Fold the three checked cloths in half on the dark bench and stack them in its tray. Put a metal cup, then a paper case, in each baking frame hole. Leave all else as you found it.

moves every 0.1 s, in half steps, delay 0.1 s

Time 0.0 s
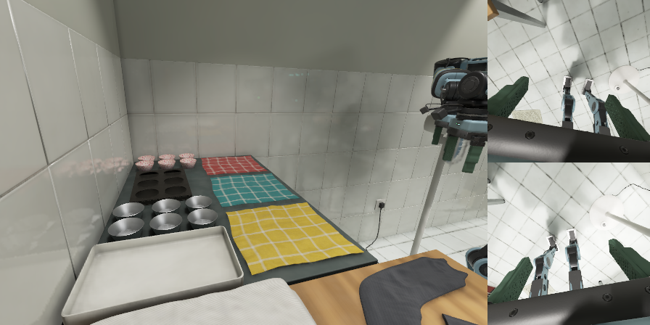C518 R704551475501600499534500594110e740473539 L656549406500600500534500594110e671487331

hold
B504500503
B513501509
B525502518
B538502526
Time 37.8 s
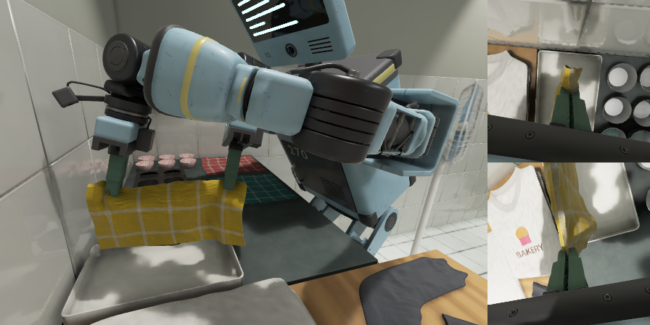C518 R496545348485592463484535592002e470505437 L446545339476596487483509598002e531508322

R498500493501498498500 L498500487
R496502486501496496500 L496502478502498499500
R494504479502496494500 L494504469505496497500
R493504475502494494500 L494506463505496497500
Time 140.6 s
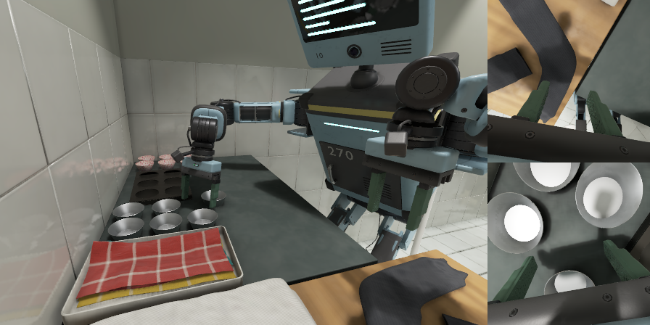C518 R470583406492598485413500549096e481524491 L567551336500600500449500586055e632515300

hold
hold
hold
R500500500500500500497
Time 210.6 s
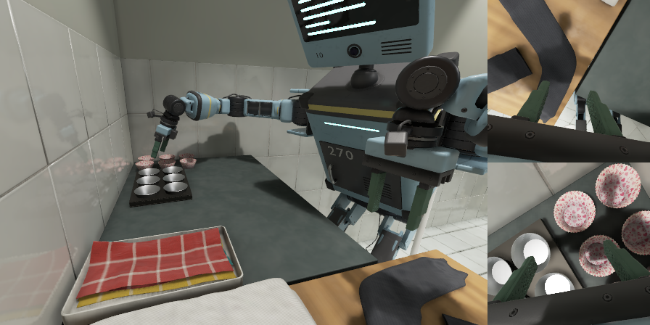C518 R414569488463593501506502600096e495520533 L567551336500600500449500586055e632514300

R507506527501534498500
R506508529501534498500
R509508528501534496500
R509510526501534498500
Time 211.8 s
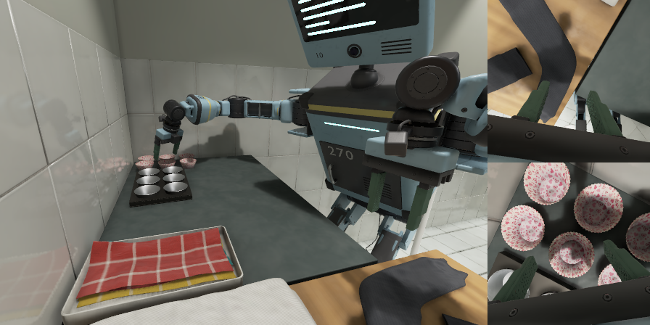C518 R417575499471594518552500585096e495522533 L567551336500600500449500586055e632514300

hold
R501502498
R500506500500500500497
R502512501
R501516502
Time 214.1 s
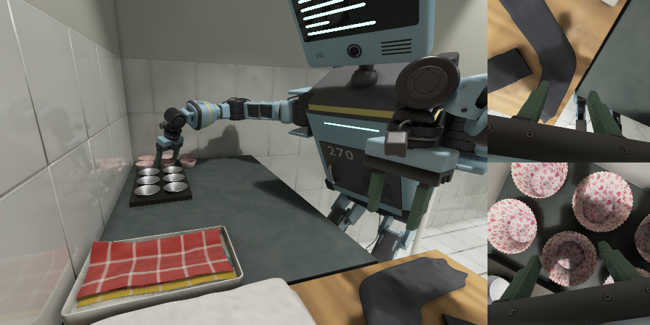C518 R417582499471594518552500585083e495524533 L567551336500600500449500586055e632514300

hold
R500500500500500500497
hold
R500500500500500500497
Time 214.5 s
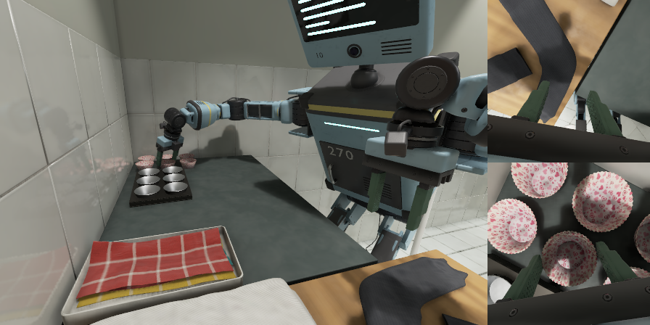C518 R417582499471594518552500585077e495524533 L567551336500600500449500586055e632514300

hold
R500500500500500500497
hold
R500500500500500500497
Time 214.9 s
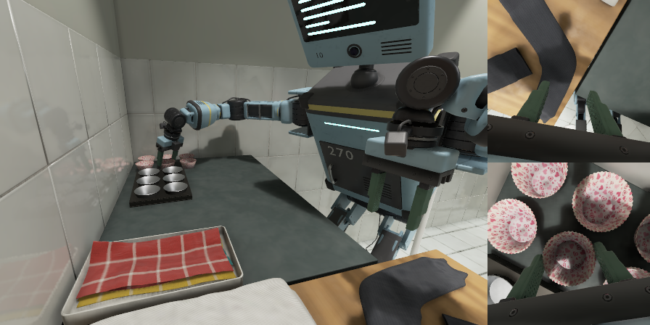C518 R417582499471594518552500585071e495524533 L567551336500600500449500586055e632514300

hold
hold
hold
hold
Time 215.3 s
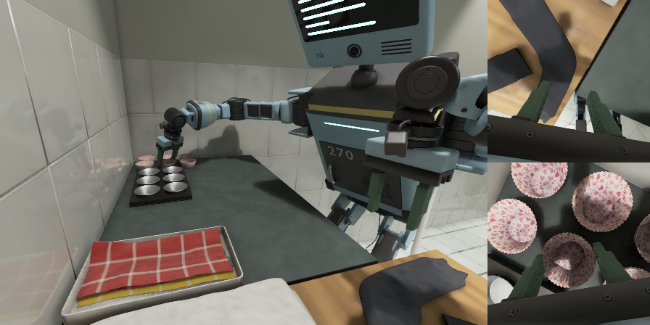C518 R417582499471594518552500585068e495524533 L567551336500600500449500586055e632514300

R500498500
R500496500
R500490500
R500486500
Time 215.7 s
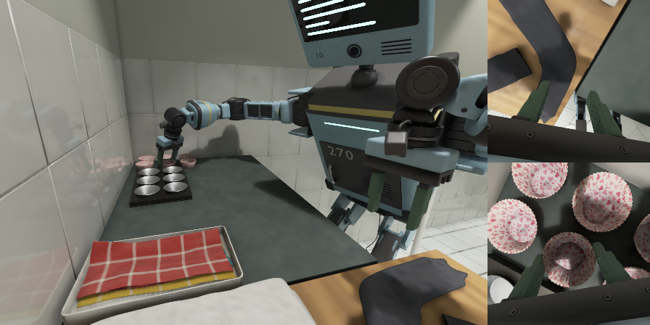C518 R417582499471594518552500585068e495524533 L567551336500600500449500586055e632514300

R500484500
R500482500
R500478500
R500478500
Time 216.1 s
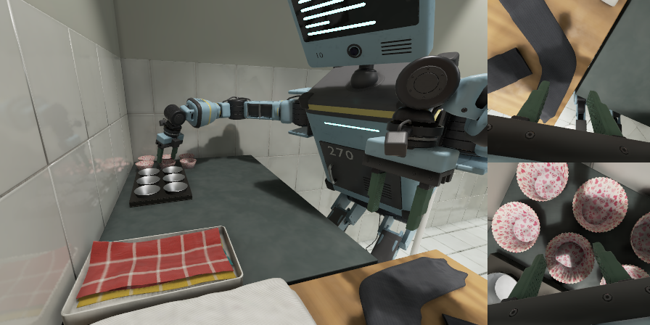C518 R417578499471594518552500585068e496523533 L567551336500600500449500586055e632514300

R500480500
R500486500e498490499
R500490500
hold
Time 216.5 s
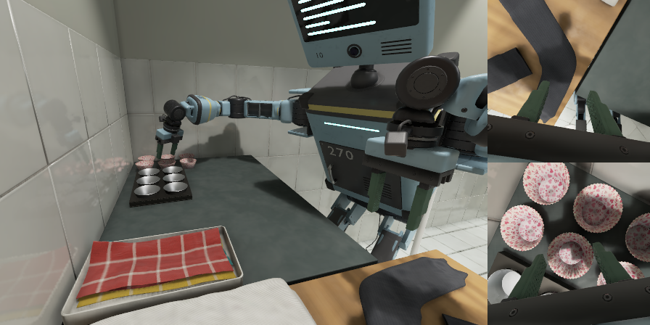C518 R417574499471594518552500585068e496521533 L567551336500600500449500586055e632515300

R500498500
hold
hold
R500502500500500500521
R500504500
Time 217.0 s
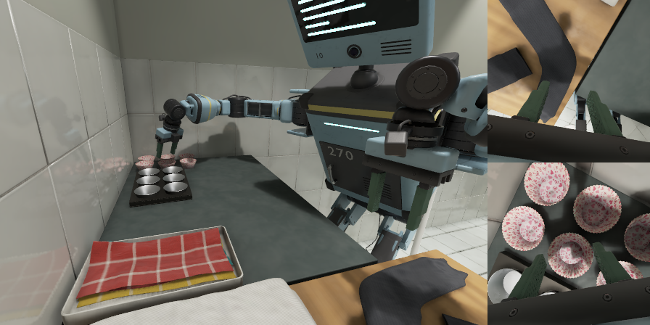C518 R417574499471594518552500585068e496521533 L567551336500600500449500586055e632515300

R501508498
R501512498
R501518498
R502520499
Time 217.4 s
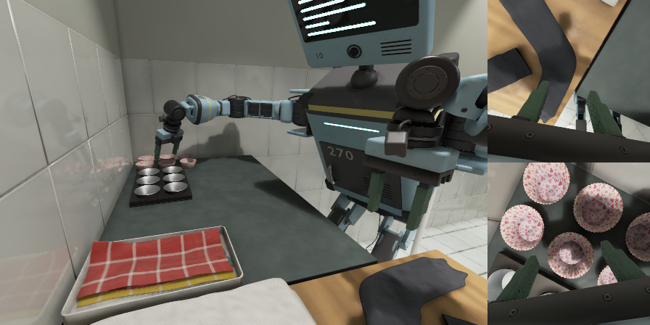C518 R417576499471594518552500585089e495522533 L567551336500600500449500586055e632515300

R502522499
R500522500
R500522500
R501520498
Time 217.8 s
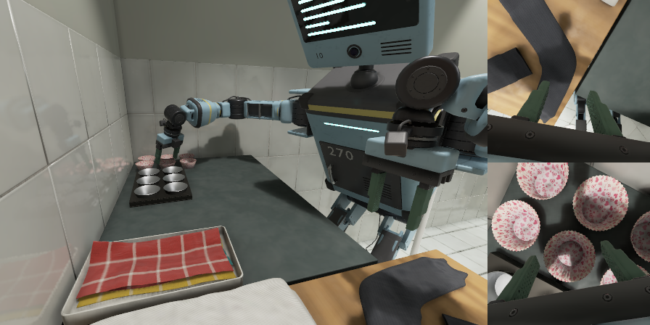C518 R417580499471594518552500585089e495523533 L567551336500600500449500586055e632515300

R501516498
R500514500
R500510500
R500506500
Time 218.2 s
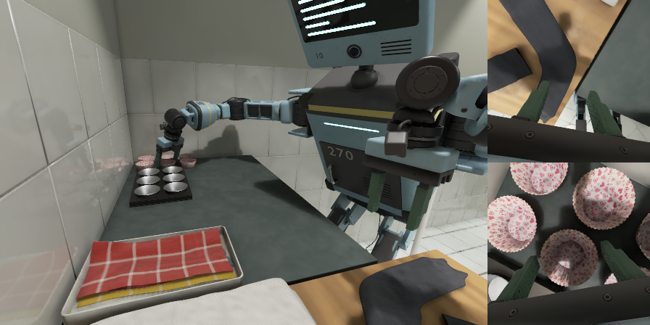C518 R417584498471594518552500585089e495524533 L567551336500600500449500586055e632515300

hold
hold
hold
R500500500500500500497
R500500500500500500496
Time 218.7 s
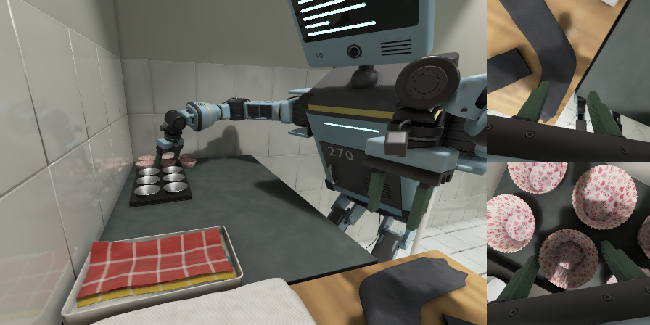C518 R417584498471594518552500585089e495524533 L567551336500600500449500586055e632515300

hold
R500500500500500500497
hold
R500500500500500500497
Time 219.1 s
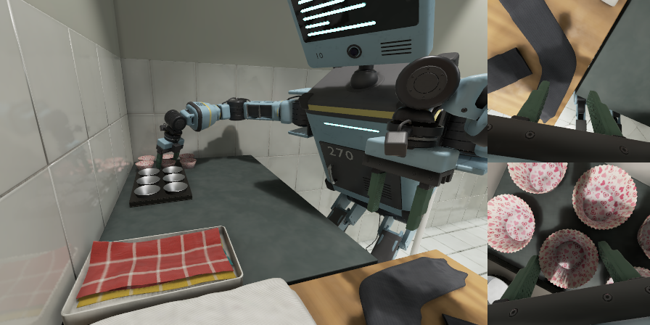C518 R417584498471594518552500585082e495524533 L567551336500600500449500586055e632515300

hold
R500500500500500500497
hold
R500500500500500500497
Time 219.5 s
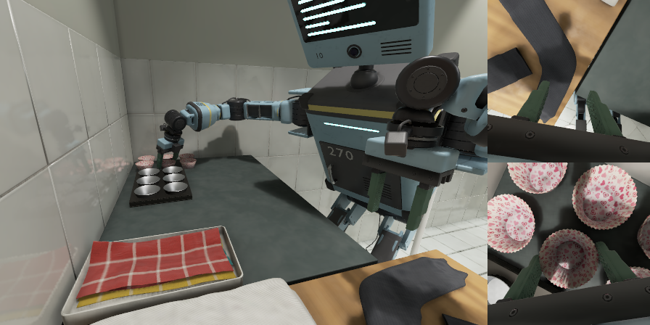C518 R417584498471594518552500585076e495524533 L567551336500600500449500586055e632515300

hold
R500500500500500500497
hold
R498500499500500500497
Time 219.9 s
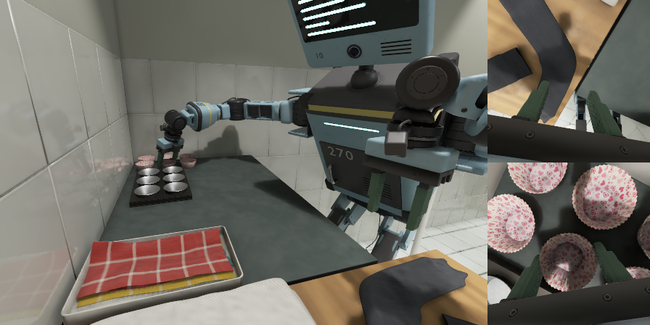C518 R417584498471594518552500585070e495524533 L567551336500600500449500586055e632515300

hold
R500500500500500500497
hold
R500500500500500500497
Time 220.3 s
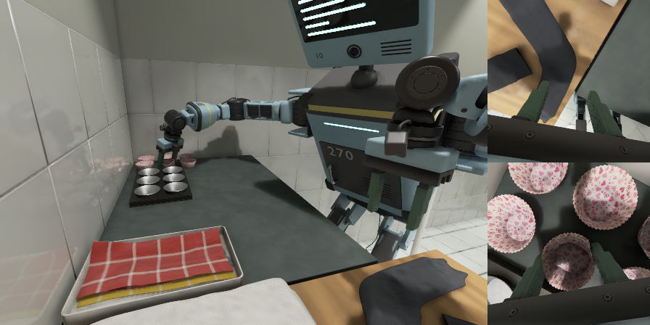C518 R417584498471594518552500585064e495524533 L567551336500600500449500586055e632515300

R500500500
hold
hold
hold
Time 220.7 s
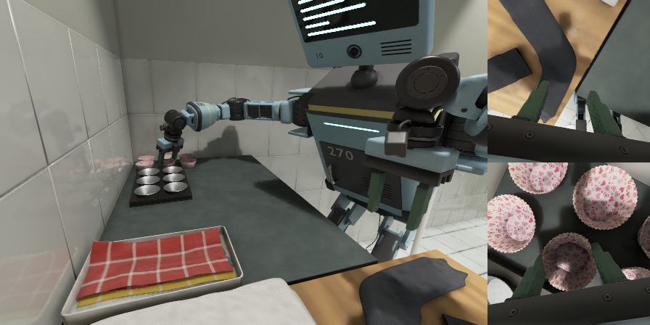C518 R417584498471594518552500585062e495524533 L567551336500600500449500586055e632515300

R500498500
R500494500
R500490500
R500486500
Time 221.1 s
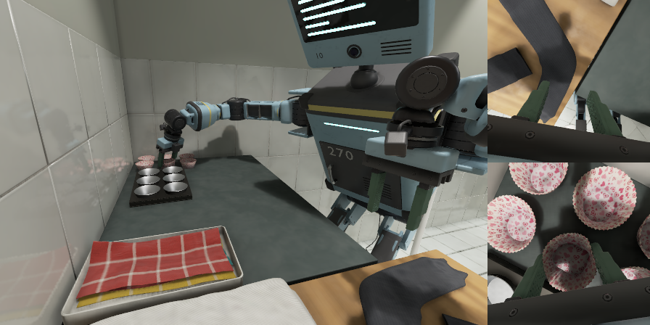C518 R417583498471594518552500585062e495524533 L567551336500600500449500586055e632515300

R500480500
R500476500
R500476500
R500476500
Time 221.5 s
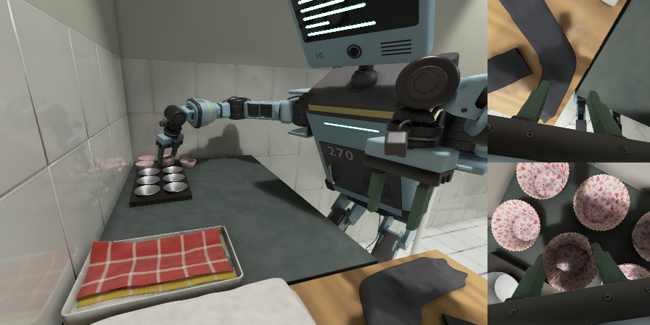C518 R417578498471594518552500585062e495523533 L567551336500600500449500586055e632515300

R500478500
R500484500
R500490500
R500494500
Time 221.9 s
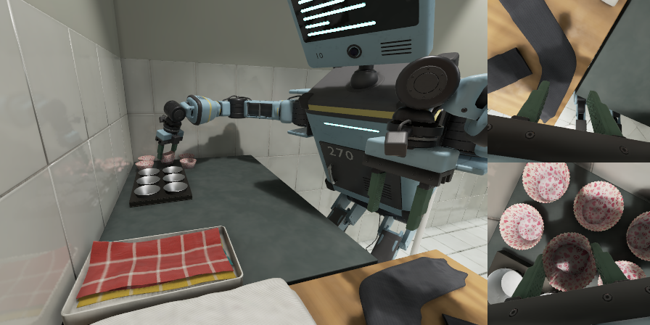C518 R417575498471594518552500585062e496522533 L567551336500600500449500586055e632515300

hold
hold
R500500500
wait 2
R501496498
R500492494
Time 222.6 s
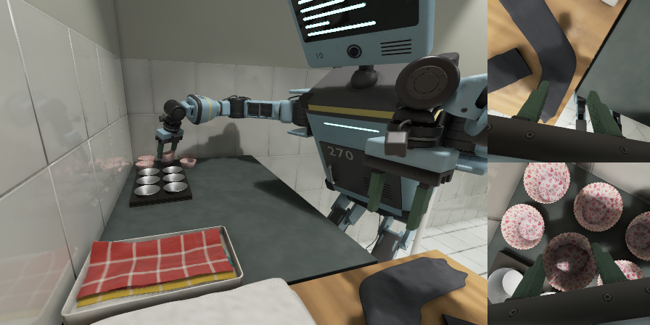C518 R417574498471594518552500585062e495522533 L567551336500600500449500586055e632515300

R498488485
R495484476500498500500
R490484462
R489486453500496500500e482490470
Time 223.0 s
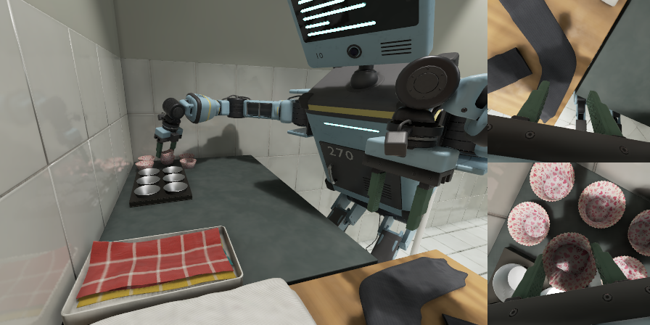C518 R416571494471594518551500586062e493521530 L567551336500600500449500586055e632515300

R487490444500494500500
R485492439499494502500
R485498439500494500500
R485502439500492500500
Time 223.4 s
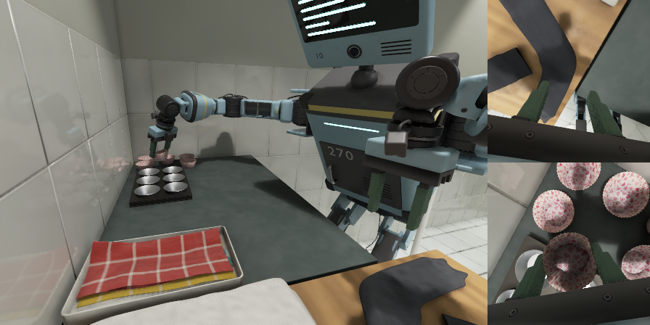C518 R414570484470594516548500588062e490520523 L567551336500600500449500586055e632515300

R486506442
R486510448499496502500
R489512459500496500500
R493512469
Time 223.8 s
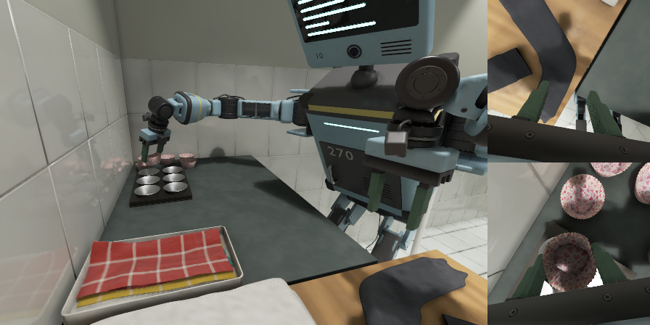C518 R410571470469594515544500590062e485521512 L567551336500600500449500586055e632515300

R495510480
R498508491
R499504496
hold
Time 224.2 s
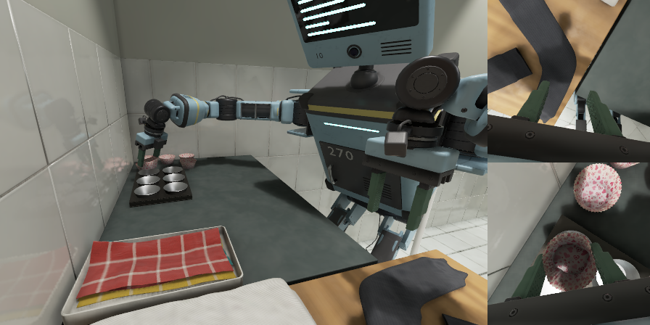C518 R409573467469594515544500590062e484522509 L567551336500600500449500586055e632515300

hold
hold
R499504502
R499506502
R499510502
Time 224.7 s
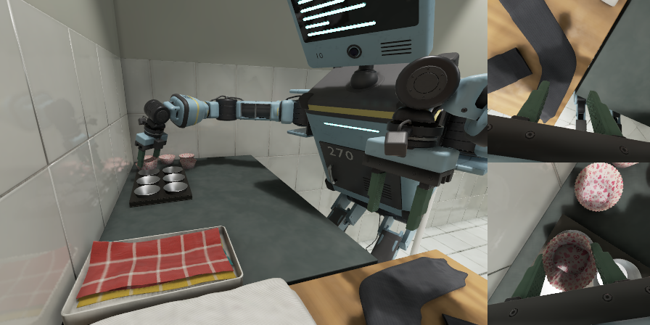C518 R409574466469594515544500590062e484522509 L567551336500600500449500586055e632515300

R499514502
R499518504
R499520504
R499520502
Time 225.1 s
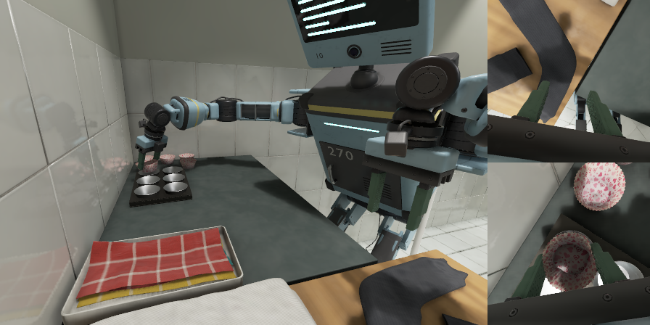C518 R409577467469594515544500590062e484524509 L567551336500600500449500586055e632515300

R500516500
R500512500
hold
R500504500
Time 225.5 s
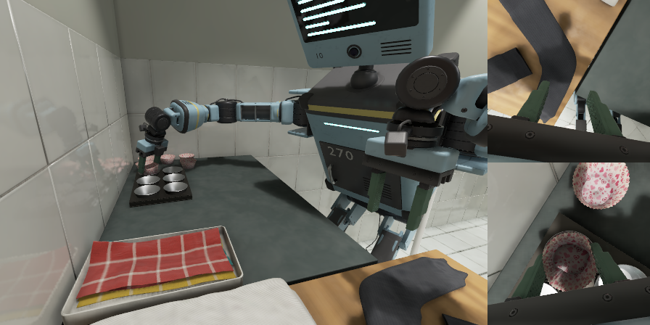C518 R409580467469594515544500590062e484525509 L567551336500600500449500586055e632515300

hold
hold
R500500500500500500526
hold
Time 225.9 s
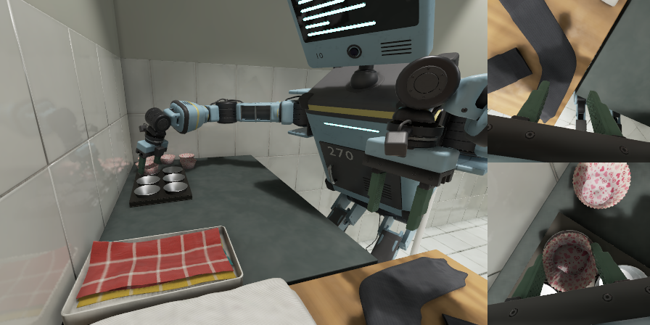C518 R409580467469594515544500590062e484525509 L567551336500600500449500586055e632515300

hold
hold
hold
hold
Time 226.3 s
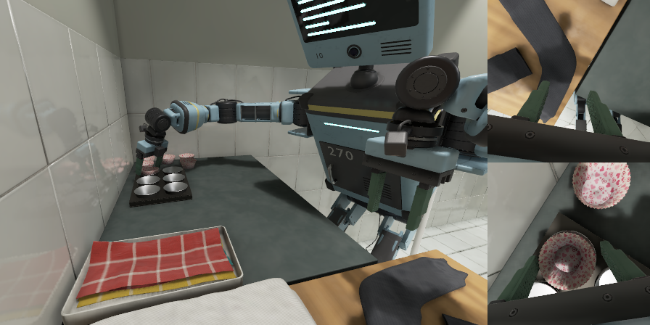C518 R409580467469594515544500590088e484525509 L567551336500600500449500586055e632515300

hold
hold
R500494500
R500486500e501488502
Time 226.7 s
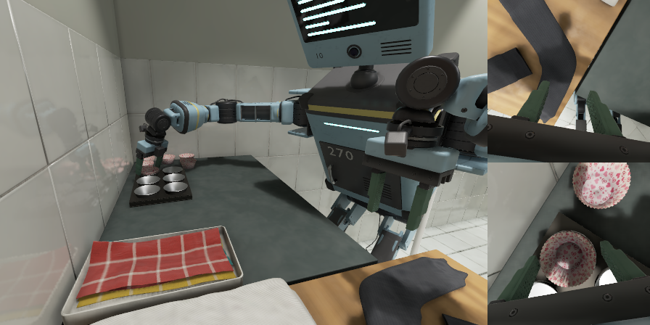C518 R409580467469594515544500590088e484525509 L567551336500600500449500586055e632515300

R499474502
R495464509
R486462525501502502500
R474466545503504505500
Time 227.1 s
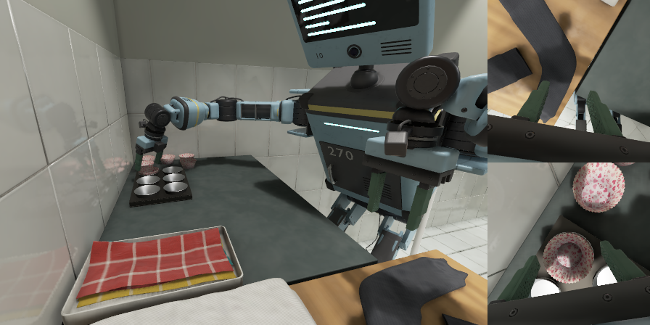C518 R408574469469594515544500590088e484521510 L567551336500600500449500586055e632515300

R465476561505504506500
R461486570504504507500
R461498568504506507500
R465506563502506507500
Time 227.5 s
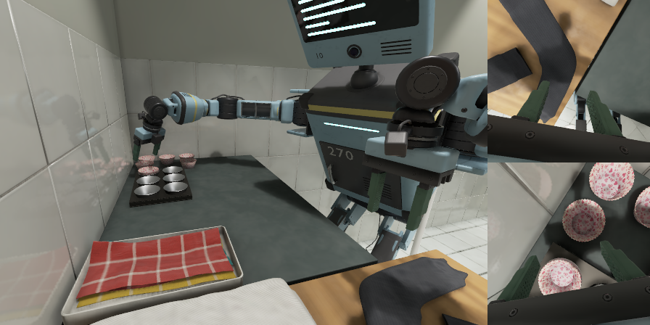C518 R401570482465592518547500588088e485521513 L567551336500600500449500586055e632515300

R473514548503504505500e503500505
R481518536
R489516517
R496514507
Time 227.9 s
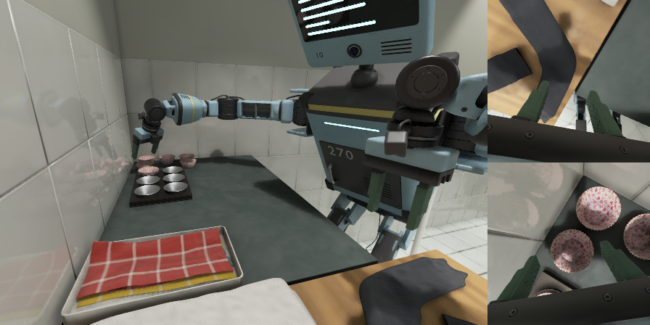C518 R396573492463591521549500587088e485522513 L567551336500600500449500586055e632514300

R499508502
hold
hold
hold
R500502500
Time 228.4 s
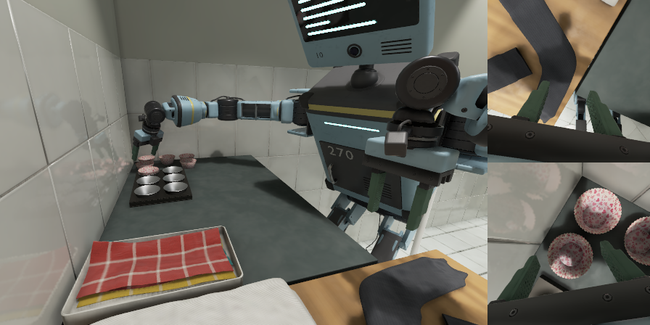C518 R395574492463591521549500587088e485522513 L567551336500600500449500586055e632514300

R500506500
R498512499
R499516498
R501518498
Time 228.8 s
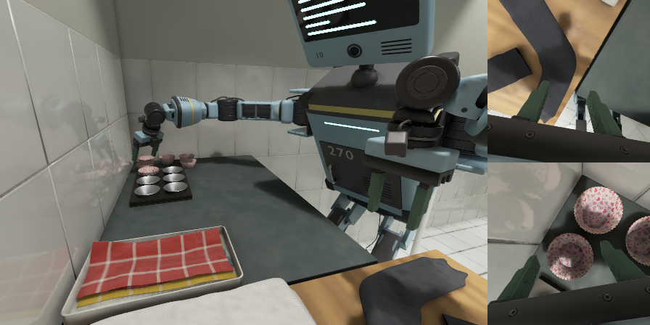C518 R395576492463591521549500587088e485523513 L567551336500600500449500586055e632514300

R501522498
R500524500
R498522499
R498520499
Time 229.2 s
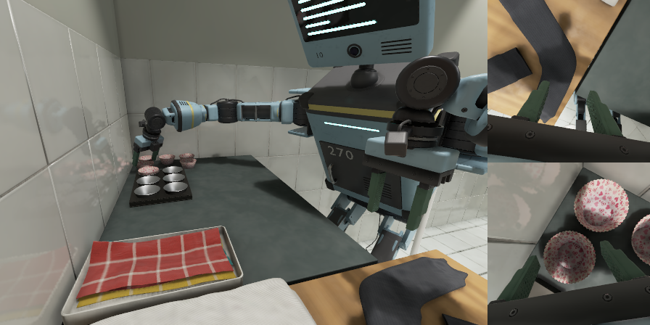C518 R395581492463591521549500587088e485525512 L567551336500600500449500586055e632514300

R501518498
R500512500
R500506500
R500504500
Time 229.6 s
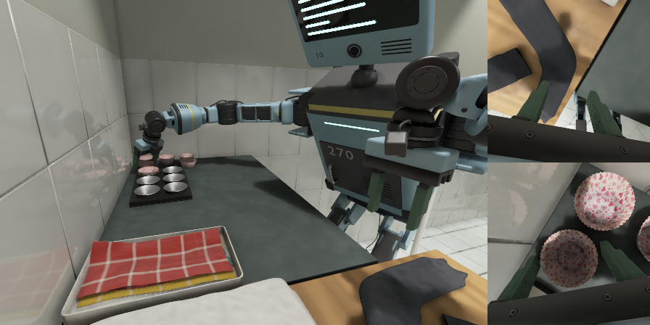C518 R395584492463591521549500587088e485526512 L567551336500600500449500586055e632514300

hold
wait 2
R500500500500500500497
R500500500500500500496
hold
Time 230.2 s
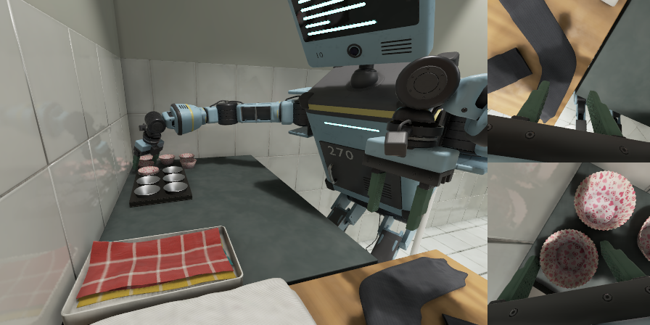C518 R395584492463591521549500587084e485526512 L567551336500600500449500586055e632514300

R500500500500500500497
hold
R500500500500500500497
hold
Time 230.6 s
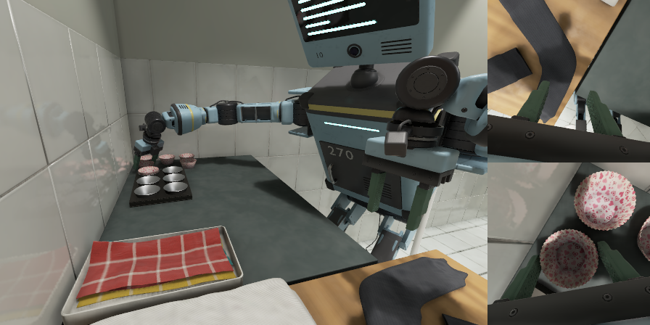C518 R395584492463591521549500587078e485526512 L567551336500600500449500586055e632514300

R500500500500500500497
hold
R500500500500500500497
hold
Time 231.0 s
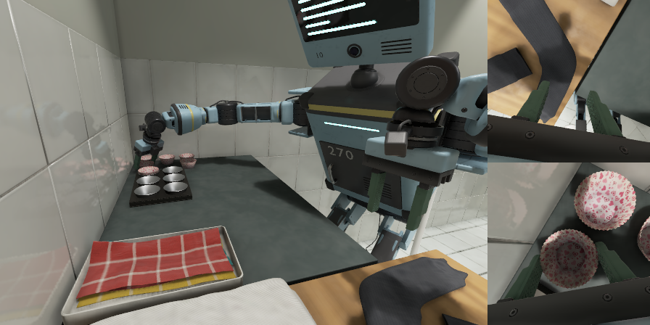C518 R395584492463591521549500587072e485526512 L567551336500600500449500586055e632514300

R500500500500500500497
hold
R500500500500500500497
hold
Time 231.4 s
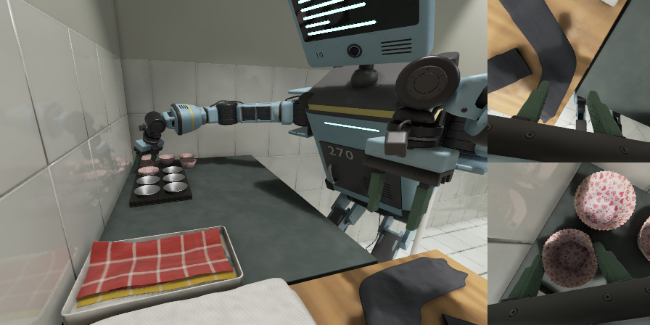C518 R395584492463591521549500587066e485526512 L567551336500600500449500586055e632514300

R500500500500500500497
hold
R500500500500500500497
hold
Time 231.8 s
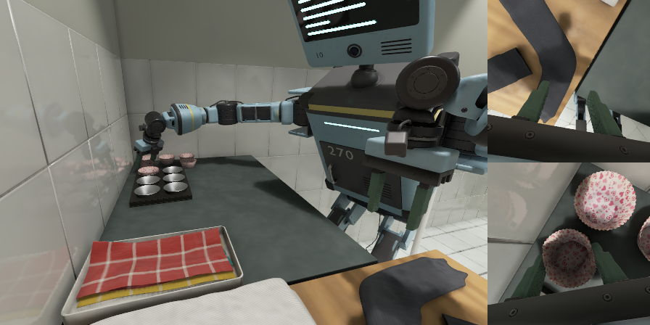C518 R395584492463591521549500587062e485526512 L567551336500600500449500586055e632514300

hold
hold
hold
R500496500500500500496
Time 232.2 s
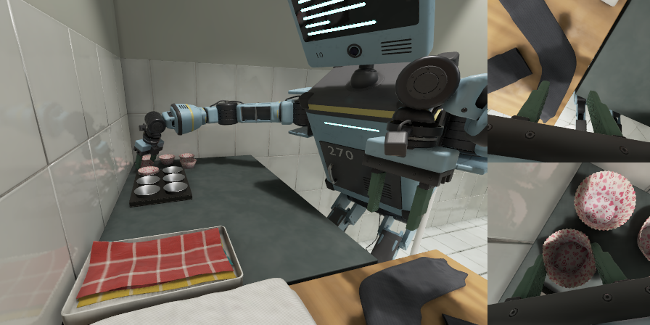C518 R395584492463591521549500587062e485526512 L567551336500600500449500586055e632514300

R500490500500500500509
R502482501
R502474499
R506464495
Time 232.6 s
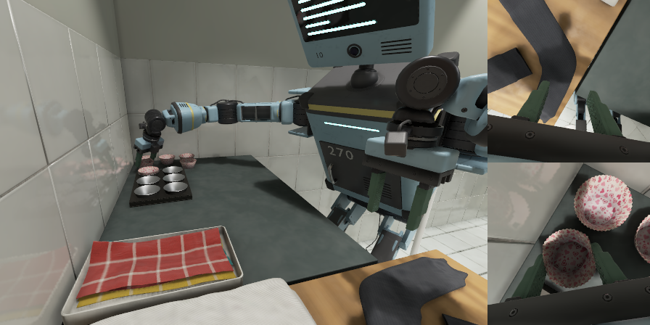C518 R395581492463591521549500587062e485525512 L567551336500600500449500586055e632514300

R510456488
R516456473
R521460458e502478501
R527470445
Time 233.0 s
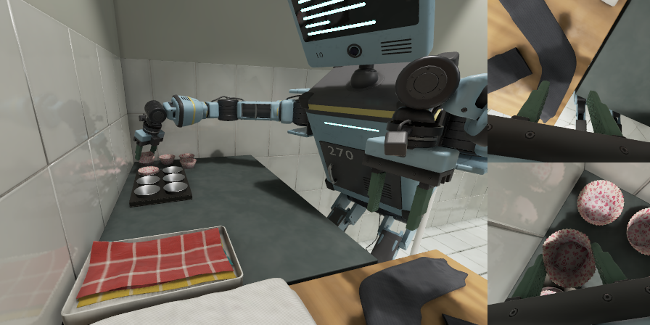C518 R398572486463591521549500587062e485521513 L567551336500600500449500586055e632515300

R529476436
R530484432500498500500
R531490430
R532494428500498500500
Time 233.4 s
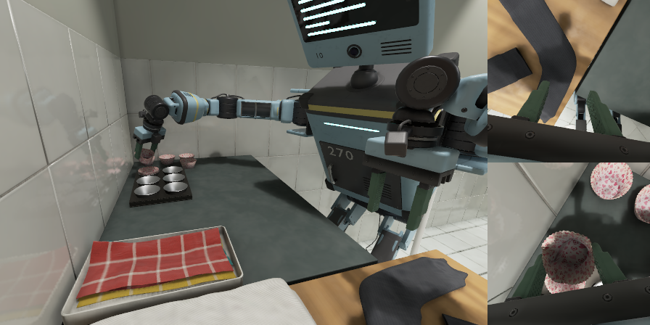C518 R405568472462590521548500588061e484520510 L567551336500600500449500586055e632515300

R532496428500496500500
R530498427e494494471
R529502429e492492464
R529502429501498498500
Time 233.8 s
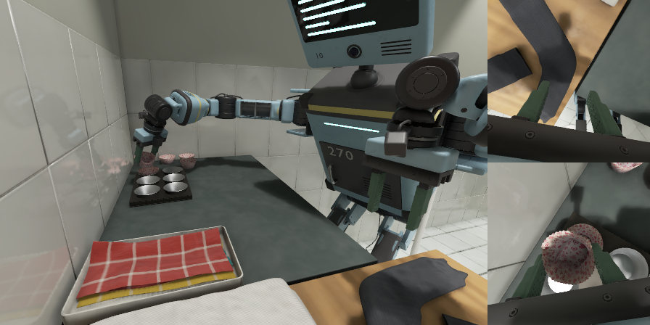C518 R411567458462590520546500589061e483520505 L567551336500600500449500586055e632515300

R530504427
R530506427498496499500
R529506429
R528508433500498500500
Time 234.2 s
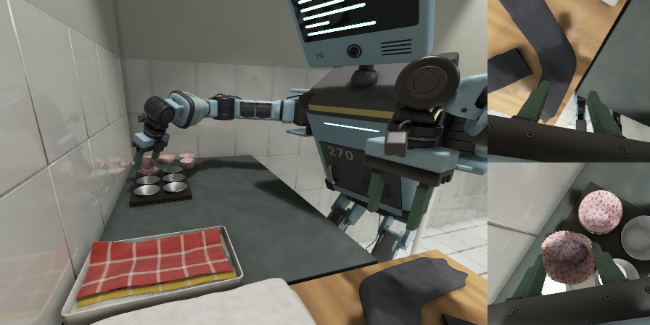C518 R418568441462591519544500590061e481520494 L567551336500600500449500586055e632515300

R524510438500498500500
R522512446e497500460
R517512455e499498466
R515512465
